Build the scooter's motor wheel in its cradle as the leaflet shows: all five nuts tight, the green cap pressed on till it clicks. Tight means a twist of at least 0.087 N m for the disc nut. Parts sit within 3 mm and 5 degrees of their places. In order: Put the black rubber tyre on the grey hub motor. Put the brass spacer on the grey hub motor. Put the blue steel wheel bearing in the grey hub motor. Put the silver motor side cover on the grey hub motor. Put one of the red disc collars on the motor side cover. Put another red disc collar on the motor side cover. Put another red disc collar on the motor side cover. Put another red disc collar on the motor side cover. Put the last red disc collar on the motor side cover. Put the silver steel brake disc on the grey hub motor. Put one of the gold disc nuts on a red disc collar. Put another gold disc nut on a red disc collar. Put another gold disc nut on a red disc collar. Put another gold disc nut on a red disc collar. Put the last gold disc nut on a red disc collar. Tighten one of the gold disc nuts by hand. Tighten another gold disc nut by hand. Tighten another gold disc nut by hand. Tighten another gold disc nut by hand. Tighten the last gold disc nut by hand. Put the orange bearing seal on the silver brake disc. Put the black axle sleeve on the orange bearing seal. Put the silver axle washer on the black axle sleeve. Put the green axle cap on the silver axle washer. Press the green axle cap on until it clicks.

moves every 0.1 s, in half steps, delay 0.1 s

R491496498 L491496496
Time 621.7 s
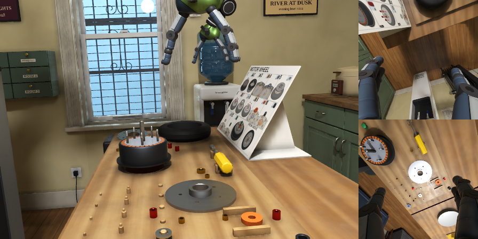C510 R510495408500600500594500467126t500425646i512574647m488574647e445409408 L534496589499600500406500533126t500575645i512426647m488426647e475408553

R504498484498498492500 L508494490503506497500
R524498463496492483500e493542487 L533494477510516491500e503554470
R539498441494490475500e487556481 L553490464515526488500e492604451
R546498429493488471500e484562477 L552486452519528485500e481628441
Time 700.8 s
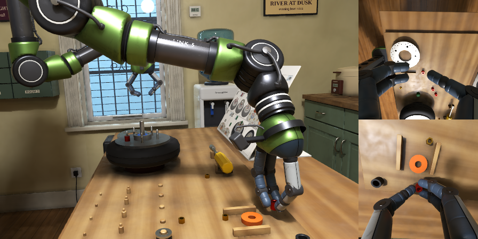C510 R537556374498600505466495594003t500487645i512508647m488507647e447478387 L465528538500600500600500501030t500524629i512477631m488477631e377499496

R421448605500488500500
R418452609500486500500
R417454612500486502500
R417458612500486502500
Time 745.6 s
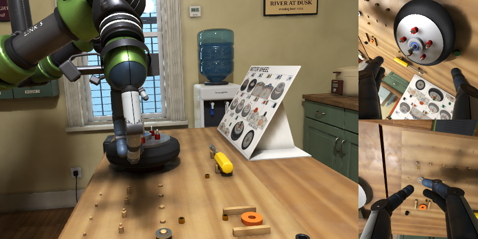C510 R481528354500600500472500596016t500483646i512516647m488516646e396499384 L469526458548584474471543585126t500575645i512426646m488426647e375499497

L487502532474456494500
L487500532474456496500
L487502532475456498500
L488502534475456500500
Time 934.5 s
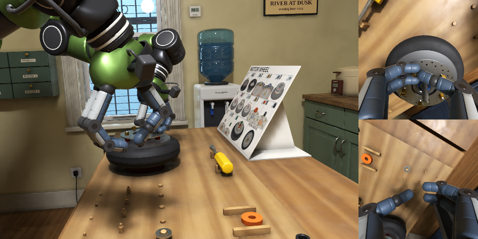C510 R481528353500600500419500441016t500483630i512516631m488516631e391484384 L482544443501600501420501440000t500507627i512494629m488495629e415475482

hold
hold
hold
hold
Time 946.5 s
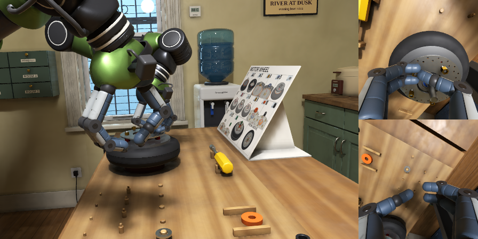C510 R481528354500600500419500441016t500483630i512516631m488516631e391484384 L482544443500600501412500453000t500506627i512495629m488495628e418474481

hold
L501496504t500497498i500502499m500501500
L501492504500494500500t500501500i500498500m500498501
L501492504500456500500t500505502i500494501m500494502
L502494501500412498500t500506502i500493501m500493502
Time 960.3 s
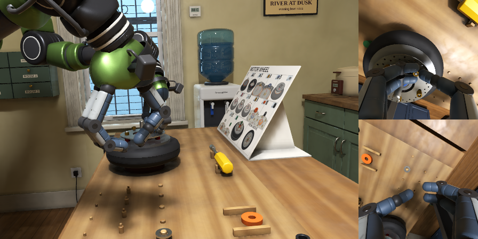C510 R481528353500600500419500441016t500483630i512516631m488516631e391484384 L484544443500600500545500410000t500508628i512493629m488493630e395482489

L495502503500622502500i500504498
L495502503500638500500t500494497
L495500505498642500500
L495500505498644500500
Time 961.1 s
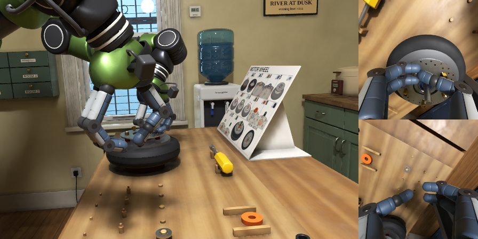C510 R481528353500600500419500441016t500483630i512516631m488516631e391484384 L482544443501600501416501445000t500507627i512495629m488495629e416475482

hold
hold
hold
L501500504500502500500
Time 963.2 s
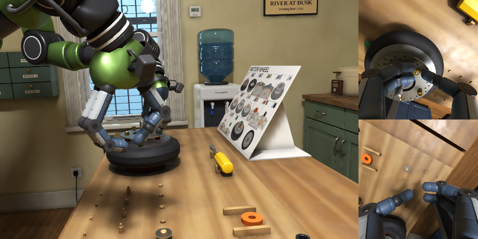C510 R481528354500600500419500441016t500483630i512516631m488516631e391484384 L484543443500600500549500413009t500514630i512488631m488487631e395482489

hold
hold
L496500501500500500500t500495500i500505500m500505500
L497502503
L497502503t500495500i500505500m500505500
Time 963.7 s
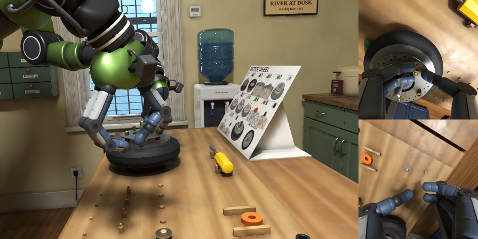C510 R481528354500600500419500441016t500483630i512516631m488516631e391484384 L484543443500600500549500413004t500511630i512490631m488490631e394483489

L497504503t500499500i500501500m500505500
Lt500497498i500502499m500502499
L497506503500508500500t500495496i500504497m500503497
L495506503500544502500t500493495i500506496m500504496
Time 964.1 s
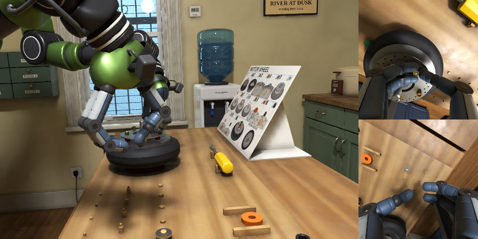C510 R481528353500600500419500441016t500483630i512516631m488516631e391484384 L484543443500600500549500413000t500509629i512492631m488494631e394482489

L494504501500588502500i500505497
L492502502500622502500t500494497
L493502504500638500500t500494497
L493500506498642500500
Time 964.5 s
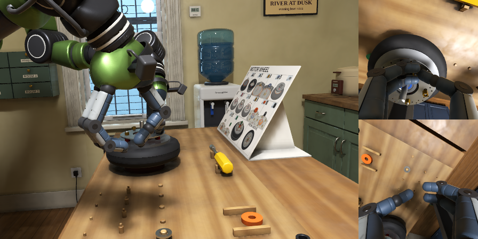C510 R481528353500600500419500441016t500483630i512516631m488516631e391484384 L483544443500600502505502400000t500507627i512495629m488495629e402480487

L493500506499644502500
L494500508499644502500
L496500507499638504500
L498500507499600504500
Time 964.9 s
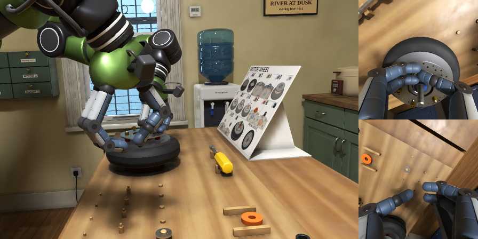C510 R481528353500600500419500441016t500483630i512516631m488516631e391484384 L483544443501600501432502427000t500507627i512496628m488495628e414476483

L500498506499556504500
L499498504499522502500
hold
hold
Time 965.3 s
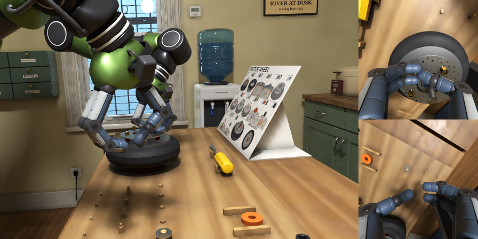C510 R481528353500600500419500441016t500483630i512516631m488516631e391484384 L482544443500600500412500453000t500507627i512496628m488496628e418474481

hold
L501496504t500496499i500501500m500501500
L503492503500494500500t500501500i500497501m500497501
L503492503500456500500t500506502i500493502m500493502
L503494503500412498500t500507502i500492502m500492502
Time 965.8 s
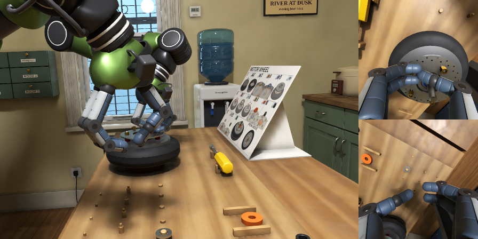C510 R481528353500600500419500441016t500483630i512516631m488516631e391484384 L482543443500600501412500452000t500508628i512495629m488495629e417474481

L502496501500378498500t500506502i500492502m500493502
L500498500500362498500m500495501
L498498500498358499500t500501500i500498500m500498500
L498498500498358499500m500500501
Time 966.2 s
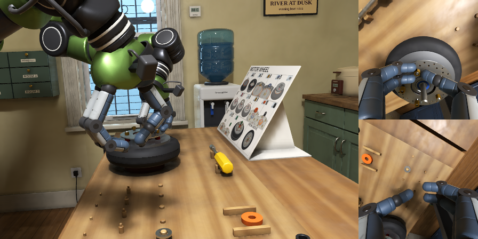C510 R481528354500600500419500441016t500483630i512516631m488516631e391484384 L483543443500600502459502409010t500514630i512487631m488487631e407479486

L500498500498358499500i500501500m500501500
L502498500498364499500
L502496500497402497500
L500496500497444497500
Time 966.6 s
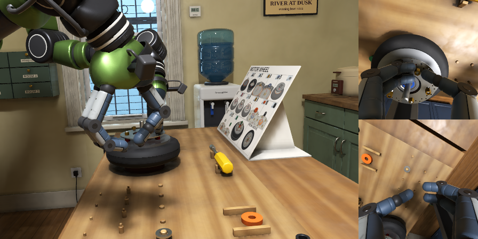C510 R481528354500600500419500441016t500483630i512516631m488516631e391484384 L483543443499600501535502407009t500514629i512487631m488487631e396482489

hold
hold
L498500500
hold
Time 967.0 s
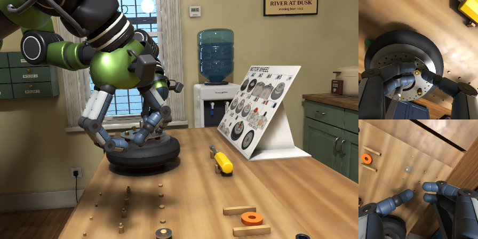C510 R481528354500600500419500441016t500483630i512516631m488516631e391484384 L484543443500600500550500413009t500514629i512488631m488487631e394483489

L498500500t500495500i500505500m500505500
L498500500
L498502500t500495500i500505500m500505500
Li500505500m500505500
L499504502t500499499i500501499m500501499
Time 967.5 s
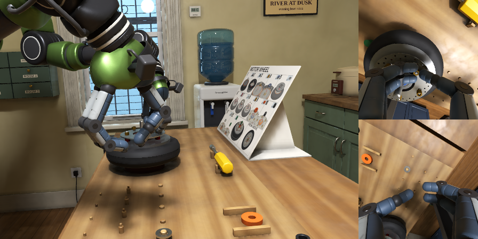C510 R481528354500600500419500441016t500483630i512516631m488516631e391484384 L484543443500600500550500413000t500509630i512492631m488492631e394482489

L499504502t500497497i500502498m500501498
L497504503500524500500t500496496i500502497m500502497
L496504501502566500500t500495497i500503498m500503498
L494502501502608500500i500503498
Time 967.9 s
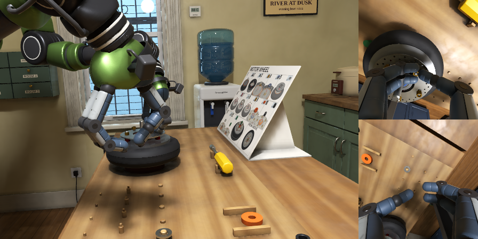C510 R481528353500600500419500441016t500483630i512516631m488516631e391484384 L484544443500600500544500410000t500508628i512493629m488493629e396482489

L494502501500632500500t500495497i500504498
L495500503499642502500
L495500503499644502500t500495498m500503499
L495500505499644502500
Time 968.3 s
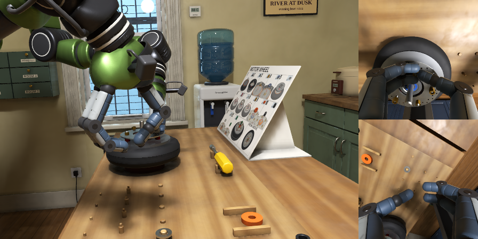C510 R481528353500600500419500441016t500483630i512516631m488516631e391484384 L483544443501600502475502403000t500507627i512494629m488494629e407479486

L495500505499644502500
L496498507499620504500
L497498505499576504500
hold
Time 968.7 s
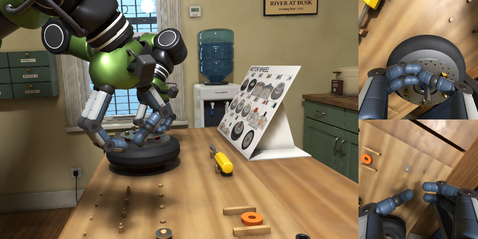C510 R481528353500600500419500441016t500483630i512516631m488516631e391484384 L482544443501600501416501445000t500507627i512496628m488494629e417474481

hold
L501500504500504500500
hold
hold
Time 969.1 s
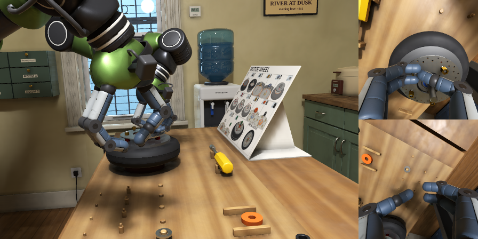C510 R481528354500600500419500441016t500483630i512516631m488516631e391484384 L482544443500600500412500453000t500507627i512496628m488495629e418474481

L501496504t500495498m500503499
L501492504500492500500t500498499i500499500m500501499
L503492503500456500500t500503501i500495502m500496501
L502494501500412500500t500506502i500492502m500493501
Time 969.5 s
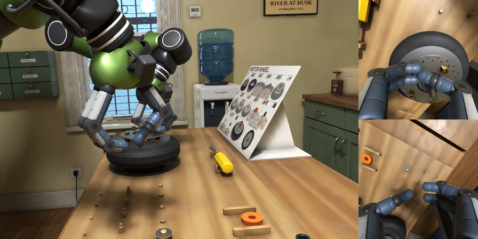C510 R481528353500600500419500441016t500483630i512516631m488516631e391484384 L482543443500600500412500452000t500507628i512495629m488494629e417474481

L502496501500378498500t500506502i500492502
L500496500500362498500t500505501m500495501
L498496500500358498500t500502500
L498498500498356499500m500499500
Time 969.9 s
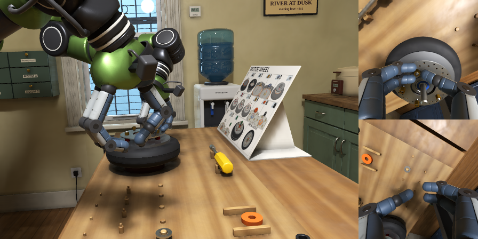C510 R481528354500600500419500441016t500483630i512516631m488516631e391484384 L483543443500600502459501409009t500514630i512487631m488488630e407479486

L500498500498356499500i500501500
L502498500497364497500i500501500
L502496500497402497500
hold
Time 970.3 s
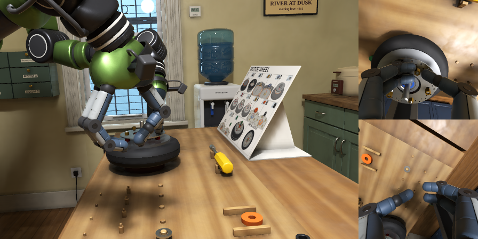C510 R481528354500600500419500441016t500483630i512516631m488516631e391484384 L484543443499600501536502407010t500514629i512488631m488487630e396482489

L500498500
L498500500500494498500
hold
hold
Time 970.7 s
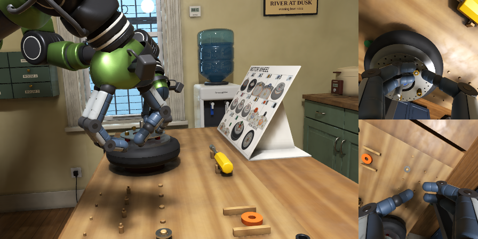C510 R481528354500600500419500441016t500483630i512516631m488516631e391484384 L484543443500600500549500413009t500514629i512488631m488487630e394482489

hold
L499500502t500495500i500505500m500505500
hold
L499502502t500495500i500505500m500505500
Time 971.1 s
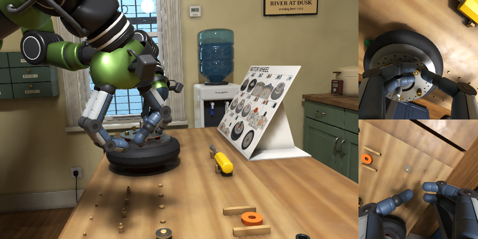C510 R481528354500600500419500441016t500483630i512516631m488516631e391484384 L484543443500600500549500413003t500511629i512491631m488490631e394483489

L499502502t500495500i500505500m500505500
L497504503t500499499i500501499m500501499
L497504503500508500500t500497497i500502498m500502498
L495506503502544501500t500494496i500503497m500504497
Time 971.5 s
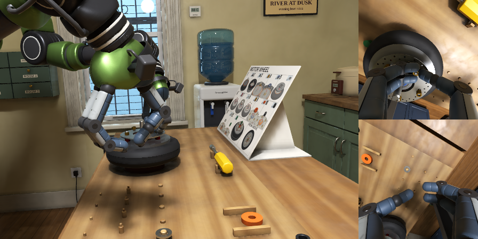C510 R481528353500600500419500441016t500483630i512516631m488516631e391484384 L484543443500600500549500413000t500509629i512493630m488492630e394482489

L495504503502588501500t500493495i500504497m500505497
L495502503500622502500i500504498
L495502503498638500500t500494497
L495500503498642500500m500503499
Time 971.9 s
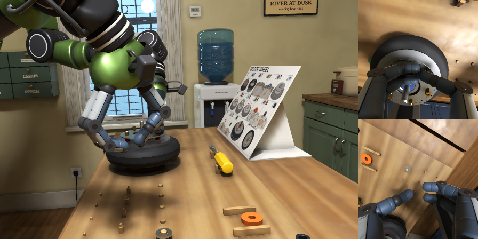C510 R481528353500600500419500441016t500483630i512516631m488516631e391484383 L483544443500600502495502400000t500507627i512495629m488494629e402480487

L493500506498644500500
L495500505499644502500
L496500507499638504500
L498500507499600504500
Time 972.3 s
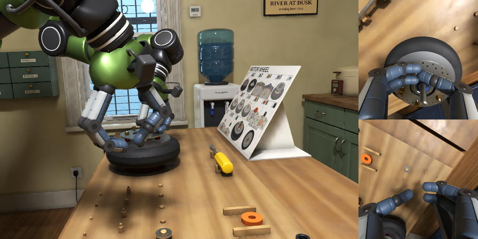C510 R481528353500600500419500441016t500483630i512516631m488516631e391484384 L483544443501600501425502434000t500507627i512496628m488495629e414476483

hold
L499500504
hold
hold
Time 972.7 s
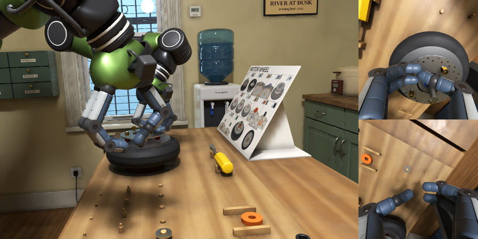C510 R481528353500600500419500441016t500483630i512516631m488516631e391484384 L482544443500600500412500453000t500507627i512496628m488495629e418474481

hold
L501496504t500496498i500501499m500502499
L501492504500494500500t500501500i500497501m500498500
L501492504500456500500t500505502i500493502m500494502
L502494501500412500500t500506502i500492502m500494502
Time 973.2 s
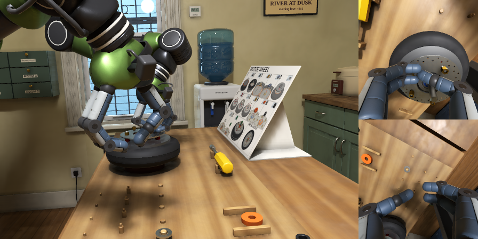C510 R481528353500600500419500441016t500483630i512516631m488516631e391484384 L482543443500600500412500452000t500508628i512495629m488493629e417474481

L500496502500378500500t500506502i500492502m500494501
L498498500500364498500i500496501m500497500
L498498500500358498500t500502500
L500498500498358499500
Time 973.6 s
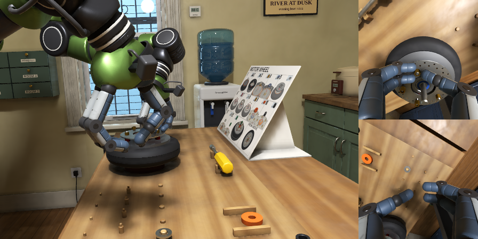C510 R481528354500600500419500441016t500483630i512516631m488516631e391484384 L483543443500600502459501409010t500514630i512487631m488487631e407479486

L500498500498358499500
L502498500497364497500t500499500
L502498500499402496500
hold
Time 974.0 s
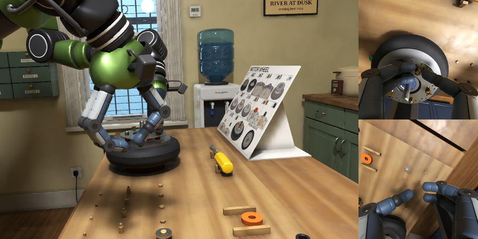C510 R481528354500600500419500441016t500483630i512516631m488516631e391484384 L483543443498600501536501407010t500514629i512487631m488487630e396482489

L500498500499480496500
hold
hold
hold
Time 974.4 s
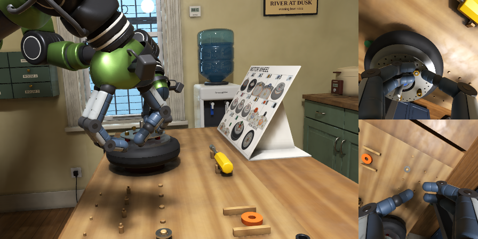C510 R481528354500600500419500441016t500483630i512516631m488516631e391484384 L484543443500600500549500413009t500514629i512487631m488487630e394482489

L496500501t500495500i500505500m500505500
L496500501500500500500
L496502501t500495500i500505500m500505500
Lt500500499i500506500m500505500
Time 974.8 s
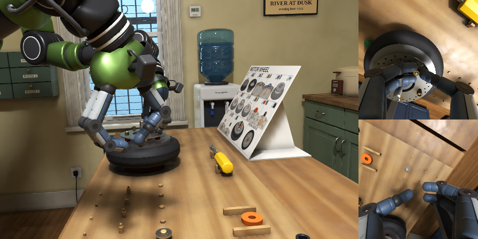C510 R481528354500600500419500441016t500483630i512516631m488516631e391484384 L484543443500600500549500413001t500510630i512491631m488491631e394483489

L496504501t500498499i500501499m500501500
L497504503500508500500t500496497i500502497m500502498
L496504501500544500500t500493496i500504497m500503497
L494504501500588502500t500493496i500505497m500504497
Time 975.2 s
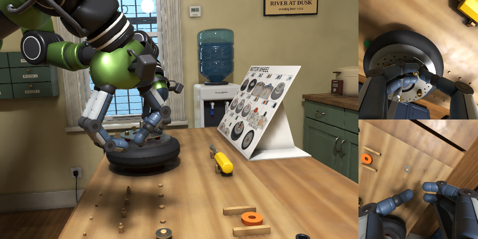C510 R481528354500600500419500441016t500483630i512516631m488516631e391484384 L484544443500600500544500410000t500508628i512493630m488493629e395482489

L495502503500622502500
L495502503500638500500t500494497
L495500503498642500500
L495500505498644500500
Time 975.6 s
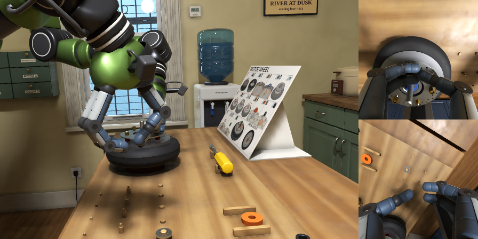C510 R481528353500600500419500441016t500483630i512516631m488516631e391484384 L483544443501600502476502403000t500507627i512495629m488495628e405480487

L496500507499644502500
L496500507499638504500
L497500505499600504500
hold
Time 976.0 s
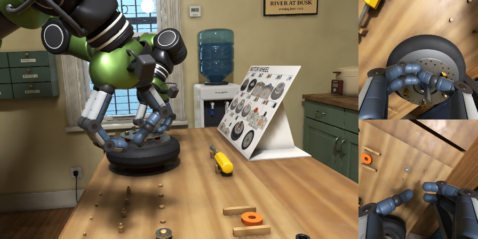C510 R481528353500600500419500441016t500483630i512516631m488516631e391484384 L482544443501600501416501445000t500507627i512495629m488495628e416475482

hold
hold
hold
L501500504500502500500
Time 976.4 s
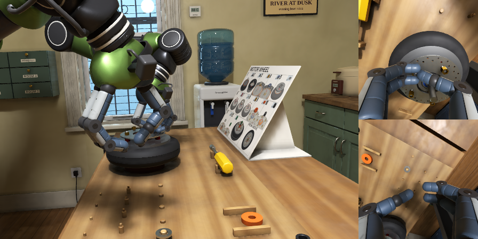C510 R481528354500600500419500441016t500483630i512516631m488516631e391484384 L482544443500600500412500453000t500506627i512495629m488495628e418474481

hold
hold
hold
L501496504t500496498i500502499m500501500
L501492504500492500500t500501500i500498500m500498501
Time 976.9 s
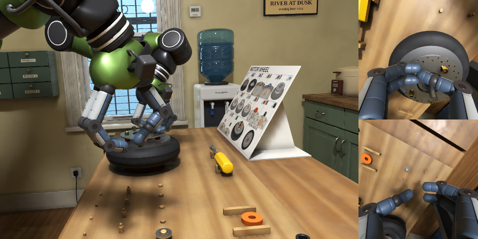C510 R481528353500600500419500441016t500483630i512516631m488516631e391484384 L482544443500600500411500454000t500506627i512495629m488495628e418474481

L502492501500456500500t500505502i500494501m500494502
L502494501500412500500t500507502i500493502m500493502
L502496500500378498500t500506502i500494502m500493502
L500498500500362498500t500504501i500496501m500494502
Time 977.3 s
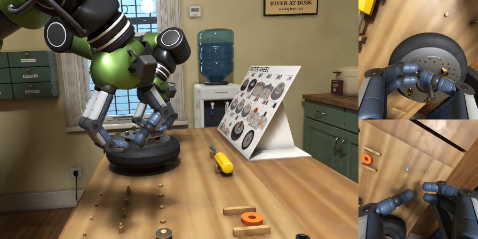C510 R481528354500600500419500441016t500483630i512516631m488516631e391484384 L483543443500600501428501431005t500512629i512489630m488490630e413476484

L498496500498358499500t500502500i500499500m500498500
L498498500498358499500t500501500
L500498500498358499500m500501500
L502498500499364496500t500499500
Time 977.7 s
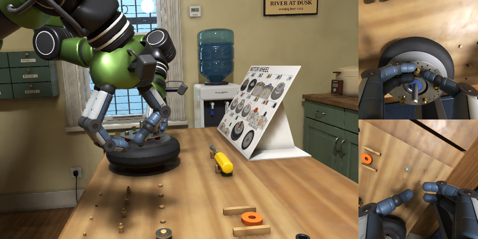C510 R481528354500600500419500441016t500483630i512516631m488516631e391484384 L483543443499600502498501400011t500515629i512487631m488487630e401481488

L502498500497402497500
L500496500497446497500
hold
hold
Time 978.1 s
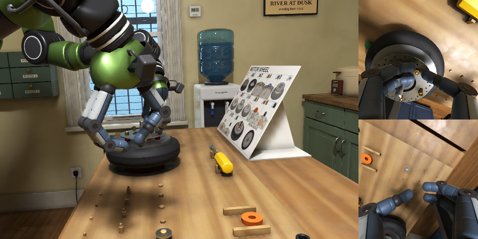C510 R481528354500600500419500441016t500483630i512516631m488516631e391484384 L484543443499600500548500412009t500514629i512487631m488487631e395482489

hold
L498500500
Lt500495500i500505500m500505500
L498502500
L499502502t500495500i500505500m500505500
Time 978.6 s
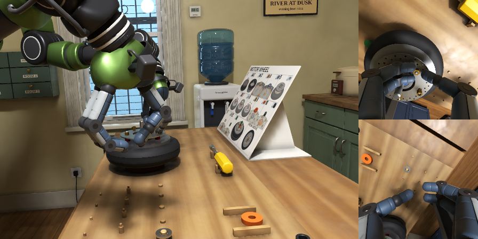C510 R481528354500600500419500441016t500483630i512516631m488516631e391484384 L484543443500600500549500413005t500511629i512490631m488490631e394482489

L499504502t500499500m500505500
Lt500498499i500502499m500501499
L499504502t500496497i500503498m500502498
L496504501502522500500t500495496i500504497m500502497
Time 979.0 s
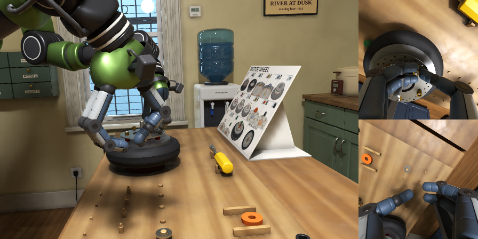C510 R481528354500600500419500441016t500483630i512516631m488516631e391484384 L484543443500600500549500413000t500509629i512492631m488493631e395482489

L496504501502566500500t500494496m500503497
L494502501500606500500i500504498m500503498
L493502504500632500500
L493500504498642500500t500495498m500503499
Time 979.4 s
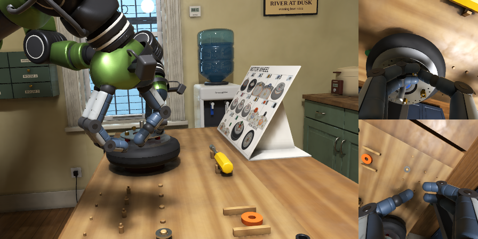C510 R481528353500600500419500441016t500483630i512516631m488516631e391484383 L484544443500600501515501401000t500507627i512495629m488495628e401481488

L493500506499644502500i500502499
L496500507499644502500t500495498
L496500507499644502500
L498500507499620504500
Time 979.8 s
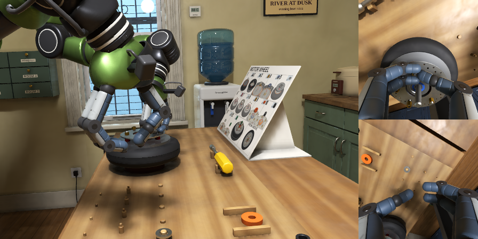C510 R481528353500600500419500441016t500483630i512516631m488516631e391484384 L483544443501600501440502420000t500507627i512496628m488496628e413476484

L500498506499578504500
hold
hold
L501500504
